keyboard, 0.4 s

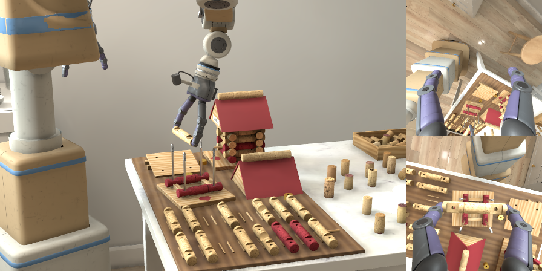R -49 484 1628, -34 93 -16, -40 1 91, 113, tips 0 -64 147, 0 65 147. L -358 388 2003, 0 100 0, 68 0 73, 126, tips 0 75 146, 0 -74 147. Base. Camera 658, 0 29 96, 100 1 0

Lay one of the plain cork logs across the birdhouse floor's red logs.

R> a2 f4 w6 x15
